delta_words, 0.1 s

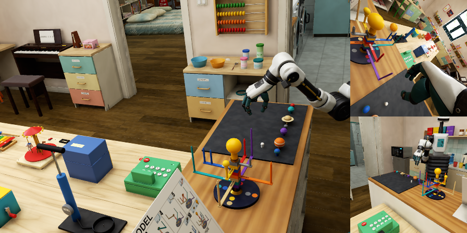R 254 648 1205, 0 99 16, -100 0 -1, 37, tips 15 21 124, 24 73 125, 6 73 125, -10 40 66, -21 39 60. Base. Camera 894, -6 46 88, 99 13 0

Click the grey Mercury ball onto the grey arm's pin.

R left 4 down 2 away 2 tipaway 0t500500500i501499500r500500500l500500500 B498503494
